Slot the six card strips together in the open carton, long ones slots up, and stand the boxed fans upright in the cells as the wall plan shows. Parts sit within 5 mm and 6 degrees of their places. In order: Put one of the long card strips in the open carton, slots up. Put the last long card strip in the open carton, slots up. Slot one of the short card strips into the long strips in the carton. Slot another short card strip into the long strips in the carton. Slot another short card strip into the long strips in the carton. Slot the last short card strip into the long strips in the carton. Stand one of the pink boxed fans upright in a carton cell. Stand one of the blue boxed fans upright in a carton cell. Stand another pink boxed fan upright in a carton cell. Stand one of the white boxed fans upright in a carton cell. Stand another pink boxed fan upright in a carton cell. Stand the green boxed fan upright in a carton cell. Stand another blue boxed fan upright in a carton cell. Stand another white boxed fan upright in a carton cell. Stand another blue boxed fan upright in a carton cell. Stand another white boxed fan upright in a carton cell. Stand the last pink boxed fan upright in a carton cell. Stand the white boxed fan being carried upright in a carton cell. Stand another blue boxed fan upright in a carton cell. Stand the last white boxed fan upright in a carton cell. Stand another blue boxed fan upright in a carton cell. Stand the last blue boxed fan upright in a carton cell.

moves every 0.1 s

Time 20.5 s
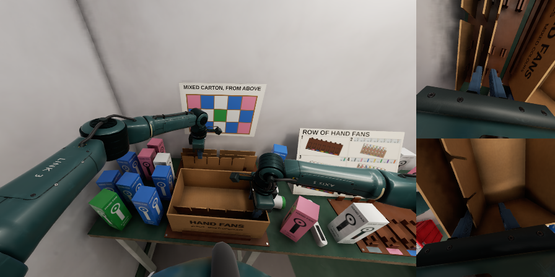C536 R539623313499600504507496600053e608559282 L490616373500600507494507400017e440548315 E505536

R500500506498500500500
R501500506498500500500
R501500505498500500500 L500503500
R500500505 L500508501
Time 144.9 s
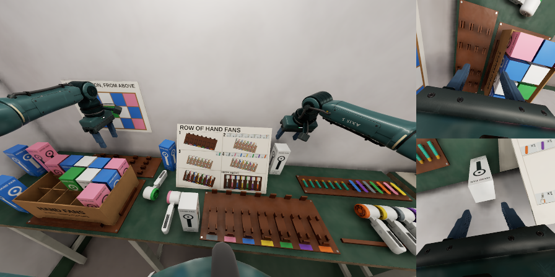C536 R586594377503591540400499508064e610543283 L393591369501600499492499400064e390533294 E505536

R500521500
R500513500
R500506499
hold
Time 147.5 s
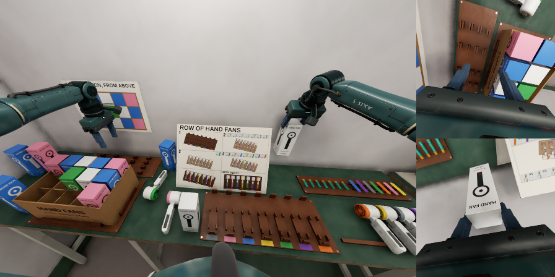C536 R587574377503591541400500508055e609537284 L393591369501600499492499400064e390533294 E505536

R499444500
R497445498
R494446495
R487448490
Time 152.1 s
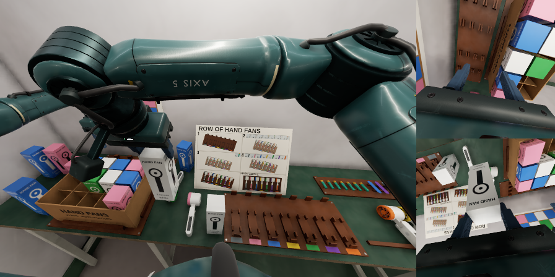C536 R469557311504591541400500508055e541510296 L393591369501600499492499400064e390533294 E505536

B500535500
B500536500
B500537500
B500538499
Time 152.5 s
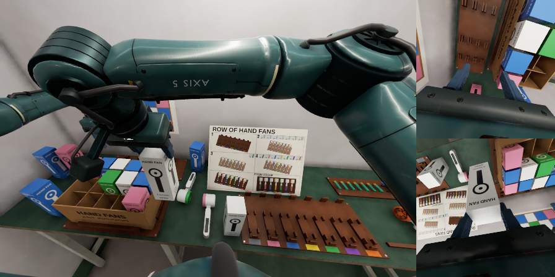C536 R469557311504591541400501508055e541510296 L393591369501600499492499400064e390533294 E505536

B500539499
B500539499
B500538500
B500538500
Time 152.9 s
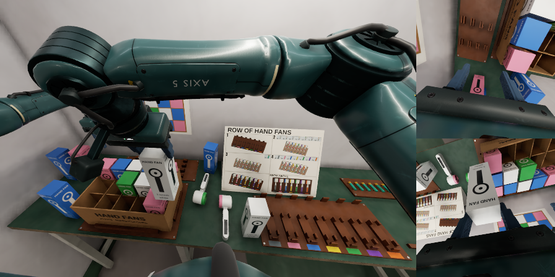C536 R469557311504591541400501508055e541510296 L393591369501600499492499400064e390533294 E505536

B500537500
B500536499
B500534499
B500533499
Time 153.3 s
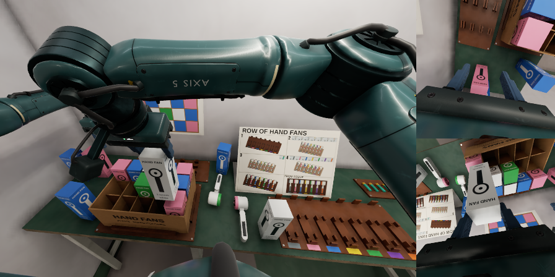C536 R469557311504591541400501508055e541510296 L393591369501600499492499400064e390533294 E505536

B500532500
B500529500
B500527500
L501499500 B500524500
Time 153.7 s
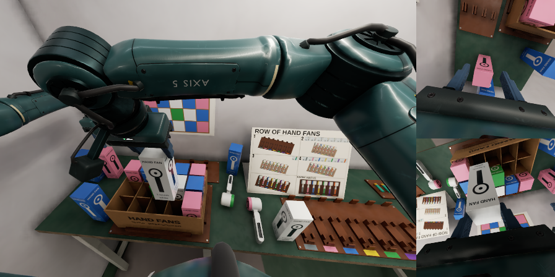C536 R469557311504591541400501508055e541510296 L393591369501600499492499400064e390533294 E505536

B500522500
B500519499
B500516499
B500512500
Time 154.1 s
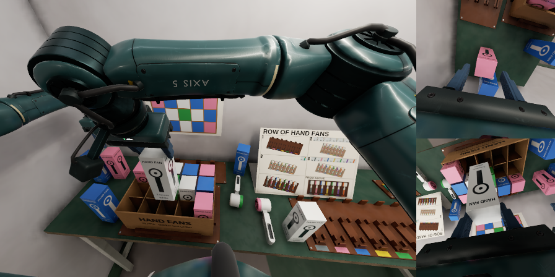C536 R469557311504591541400501508055e542510296 L393591369501600499492499400064e390533294 E505536

B500509500
B500506500
hold
hold
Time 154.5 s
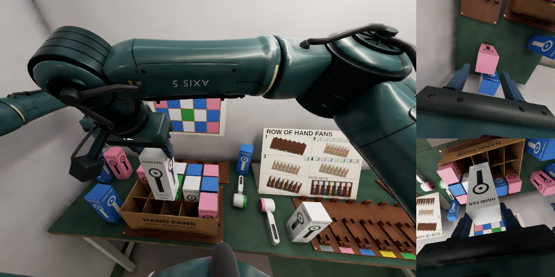C536 R469557311504591541400501508055e542510296 L393591369501600499492499400064e390533294 E505536

hold
L500505499
L498511499
L496521498
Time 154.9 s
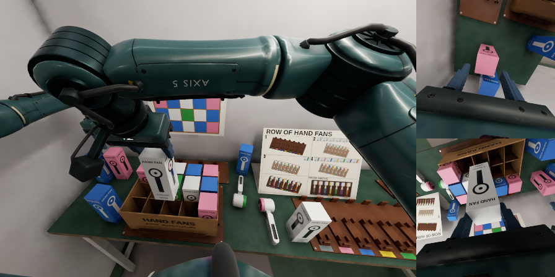C536 R469557311504591541400501508055e541510296 L393593368501600499492499400064e390534294 E505536

L496528498500499500500
L497533498
L498531499500500500496
L499524499
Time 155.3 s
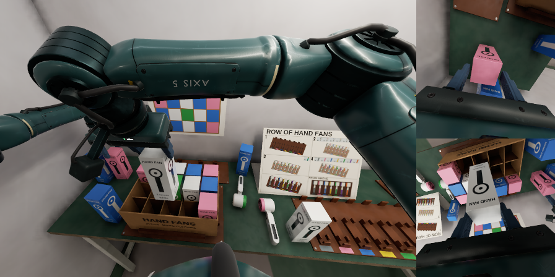C536 R469557311504591541400501508055e541510296 L391606368501600499493499400064e389540294 E505536

L501514500
L501506500501500500496
L500502500
L499500500500500500496
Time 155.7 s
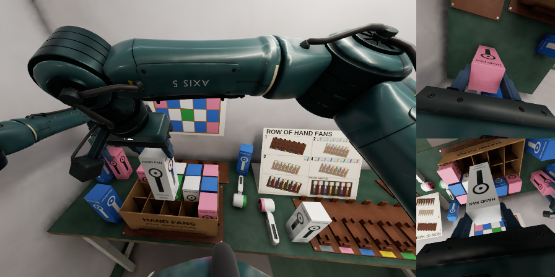C536 R469557311504591541400501508055e541510296 L391610368501600500493500400056e389542294 E505536

hold
hold
L500494500
L500487500
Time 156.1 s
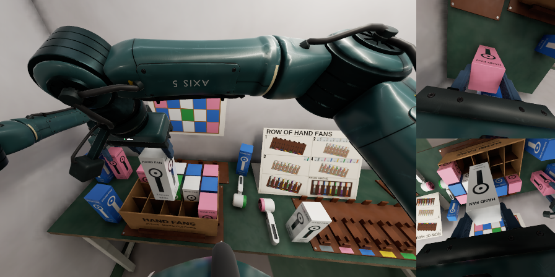C536 R469557311504591541400501508055e541510296 L391610368501600500493500400056e389541294 E505536

L501475499e498486498
L502464498
L505455494
L509451489
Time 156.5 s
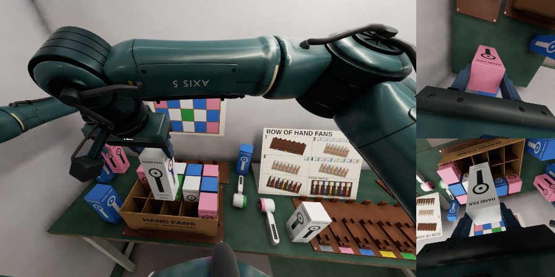C536 R469557311504591541400501508055e541510296 L392595366501600500493500400056e387535292 E505536

L514452482
L520457476
L525465470e486487479
L529471465e487488480
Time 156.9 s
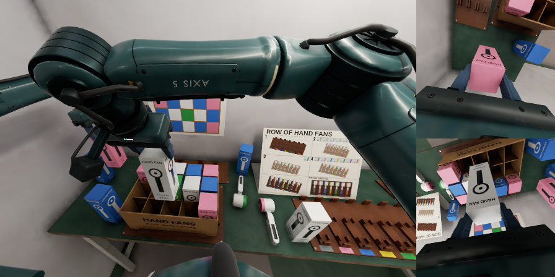C536 R469557311504591541400501508055e541510296 L400576356500600500492500400056e382528284 E505536

L532478461
L533483460
L534485460
L534486459
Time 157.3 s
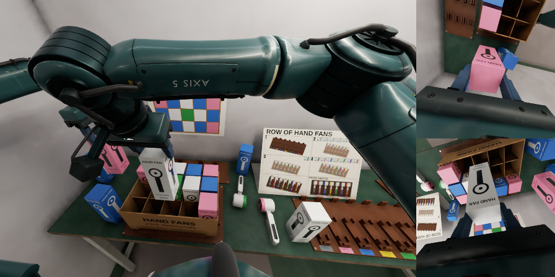C536 R469557311504591541400501508055e541510296 L414568339500600500492500400056e377526276 E505536

L534486459499501499500
L534487459
L534491460e499493495
L532497462
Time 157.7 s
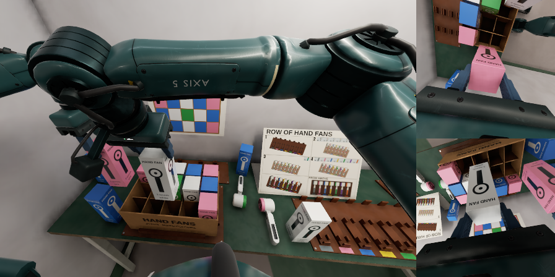C536 R469557311504591541400501508055e541510296 L428563321500600500492500400056e375525272 E505536

L525511470
L517523480
L510527489
L504523496
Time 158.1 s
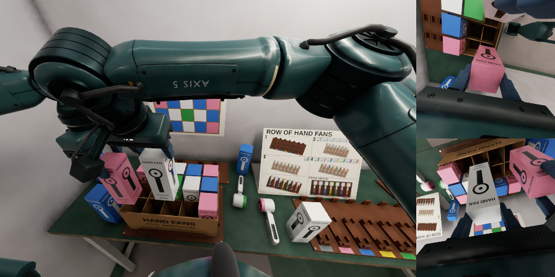C536 R469557311504591541400501508055e541510296 L436571312500600500492500400056e374527272 E505536

L501516499
L500510499
hold
hold
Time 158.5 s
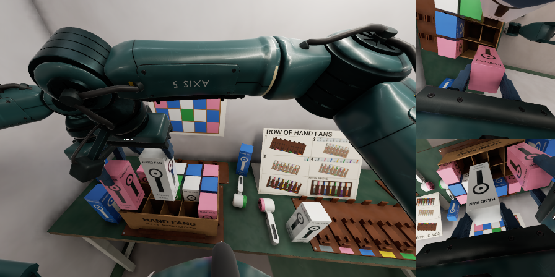C536 R469557311504591541400501508055e541510296 L436576311500600500492500400056e374529271 E505536

hold
L501503501500501501500
L501506501
L500510500
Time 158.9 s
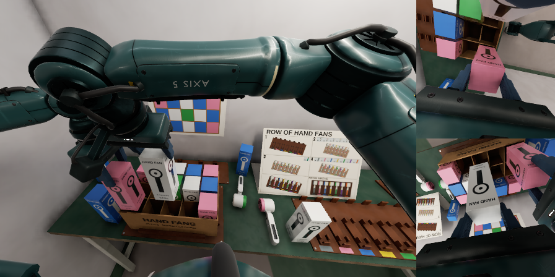C536 R469557311504591541400501508055e541510296 L437578311499600499491499400056e374529272 E505536

L499513500
L499515499
L499517499
L499522499
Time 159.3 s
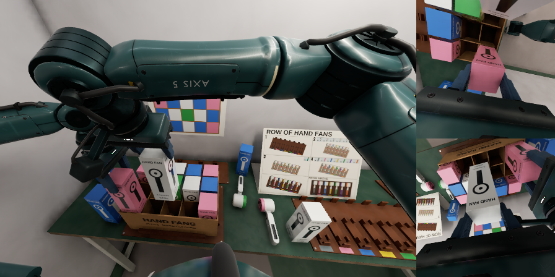C536 R469557311504591541400501508055e541510296 L436585311499600500491499400056e373531272 E505536

L500527500e500505501
L500533500e502505503
L501535501
L500533500
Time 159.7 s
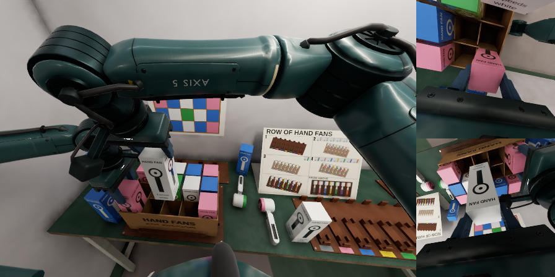C536 R469557311504591541400501508055e541510296 L436599311499600499491499400056e374534273 E505536

L500528500
L500520500
L500512500
L500506500
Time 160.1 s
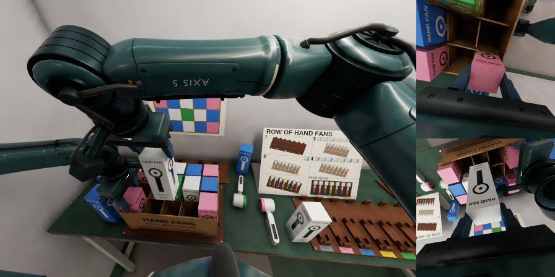C536 R469557311504591541400501508055e541510296 L436608312499600499491499400056e374537274 E505536

L500503500
hold
hold
R499505500
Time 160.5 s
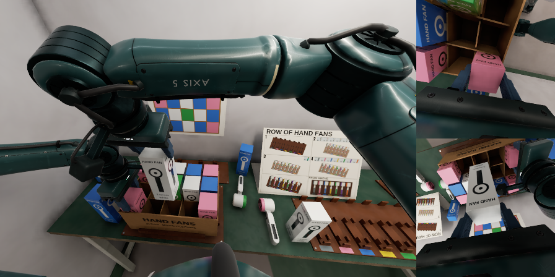C536 R469557311504591541400501508055e541510296 L436608312499600499491499400056e374537274 E505536

R499512499
R498522499501499500500
R498529499
R499529499500499500500
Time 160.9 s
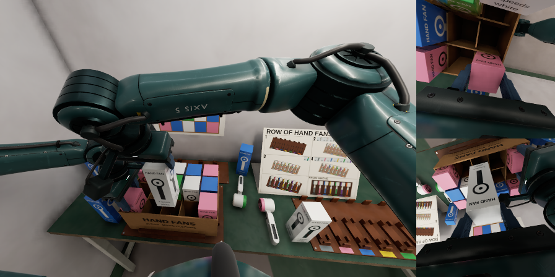C536 R468568311504591542400501507055e541513298 L436608312499600499491499400056e374537274 E505536

R500524499
R500516499
R500509500
R500504500
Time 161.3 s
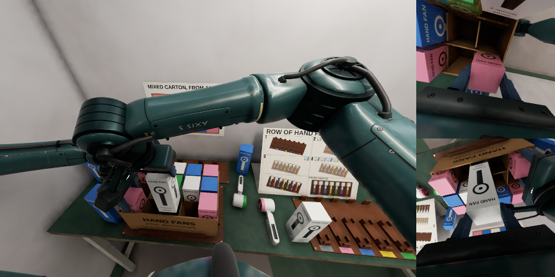C536 R468574311503591541400500507055e540517299 L436608312499600499491499400056e374537274 E505536

hold
hold
R500502500500500501500 L500500500500500500510
R499506501 L500500500500500500508
R500510500
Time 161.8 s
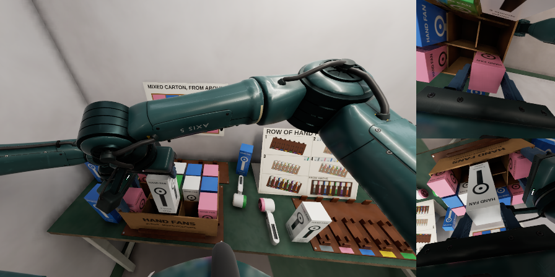C536 R468576311502591541400500507055e540518299 L436608312499600499491499400064e374537274 E505536

R500513499 L500499500
R500516499 L500495499
R500518499 L500488500
R499522499 L498478500
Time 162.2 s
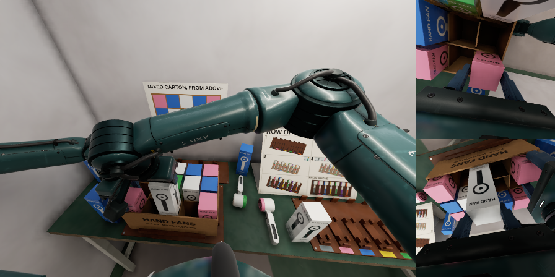C536 R468583310502591541400500507055e540521300 L436605312499600500491500400064e374536274 E505536

R500528500 L496470500500499500500
R500533500 L491475501500495500500
R500535500 L488484502500491500500
R500533500 L489492502500486500500
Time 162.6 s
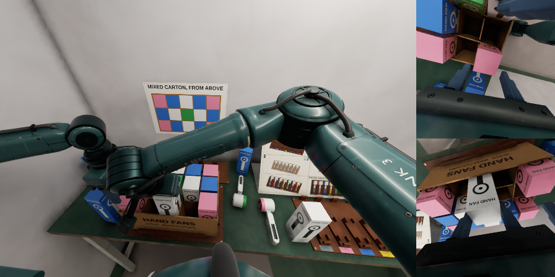C536 R468597310503591541400500507055e538528301 L433595312500600500498500400064e372535269 E505536

R500528500 L492497502500483500500
R500520500 L493500501500482500500e498499495
R500512500 L492501501500482500500e498497494
R500507500 L490501502500482500500e498500494
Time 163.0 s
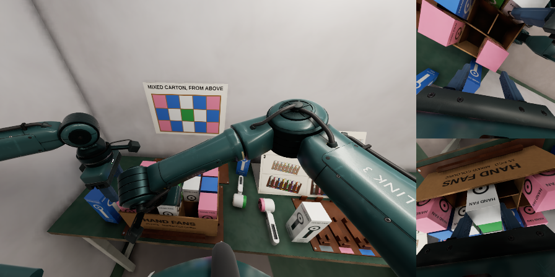C536 R468606310502591541400499507055e537533302 L429595313500600500525500403064e371535267 E505536

R500503500 L489501502500482500500
R500501500 L488502502500481500500
L487503502500481500500
L487502502500482500500
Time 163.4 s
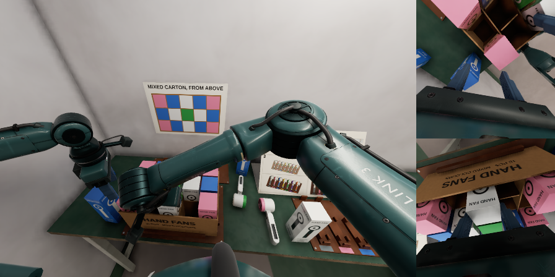C536 R468607310503591541400500507055e536533302 L424595313500600500551500414064e369536263 E505536

L487502502500482500500
L488502503500482500500
L488502502500482500500
L487503502500482500500
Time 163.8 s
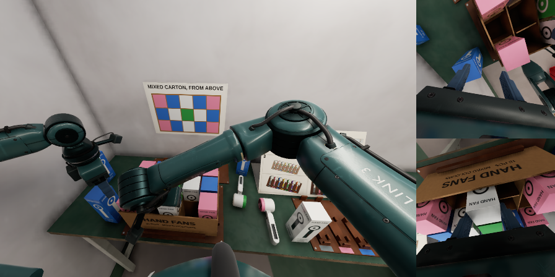C536 R468607310503591541400500507055e536533302 L419596314500600500573500432064e368538260 E505536

L487503502500482500500
L487502502500482500500
L487502503500482500500
L487502503500482500500
